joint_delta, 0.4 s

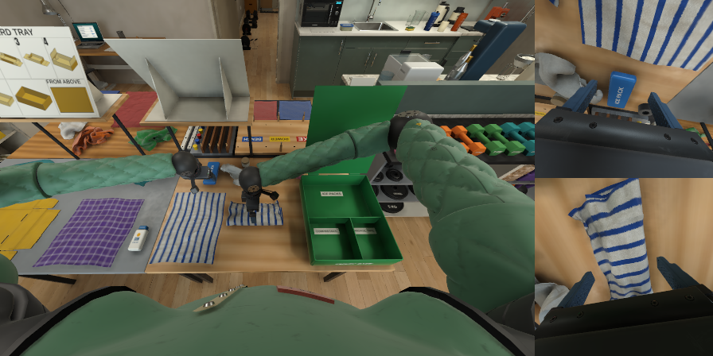R joints 77 23 -110 119 65 -75 13, 506 58 72, 0 0 -100, -100 0 0, 110. L joints 65 64 -95 123 43 -66 71, 649 305 94, 37 0 -93, 0 100 1, 90. Torso joints 832. Base. Head 0 52. Camera 139 5 764, 61 0 -79, 0 -100 0

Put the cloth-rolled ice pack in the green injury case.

R497495501495497501501500 B500500500 E500500
